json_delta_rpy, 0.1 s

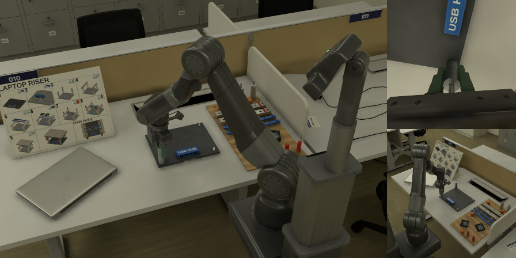R 488 275 62, 0 0 -100, -96 -27 0, 25. Base. Camera -843 581 1213, 75 -25 -61, -33 -94 -2

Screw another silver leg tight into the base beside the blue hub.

{"arm": {"position": {"x": -0.3, "y": -0.1, "z": -0.1}, "rotation": {"roll": 0.0, "pitch": 0.0, "yaw": -11.7}, "grip": 0.16}}
